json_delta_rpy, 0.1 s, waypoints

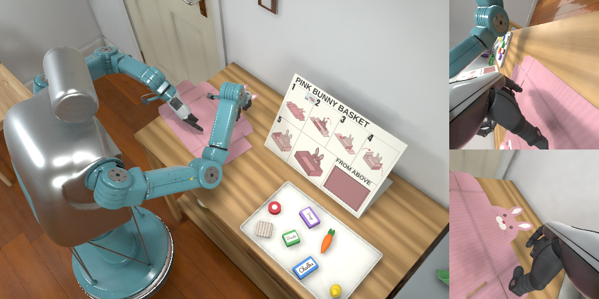R 666 -103 36, -11 -5 -99, 90 42 -13, 29, tips 16 16 107, 16 77 108, 6 44 75. L 503 -2 35, 41 0 -91, 0 100 0, 72, tips 15 12 123, 16 -106 124, 6 -44 74. Base. Camera 109 -930 1268, 27 49 -83, 80 -59 -8

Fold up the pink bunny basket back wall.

{"right": {"position": {"x": -0.5, "y": 0.1, "z": -1.2}, "rotation": {"roll": 0.0, "pitch": -0.4, "yaw": -0.8}, "thumb": {"thumb_x": -0.1, "thumb_y": -0.2, "thumb_z": 0.0}, "index": {"index_x": 0.0, "index_y": 0.1, "index_z": 0.0}, "middle": {"middle_x": -0.2, "middle_y": 0.0, "middle_z": -0.5}}, "left": {"position": {"x": 1.7, "y": -3.9, "z": -21.1}, "rotation": {"roll": 0.1, "pitch": 0.0, "yaw": 0.1}, "thumb": {"thumb_x": 0.0, "thumb_y": -0.3, "thumb_z": 0.1}, "index": {"index_x": 0.9, "index_y": -0.1, "index_z": 0.4}, "middle": {"middle_x": 0.0, "middle_y": 0.0, "middle_z": -0.1}}, "base": {"forward": 0.0, "left": 0.4, "turn_left": 0.0}}
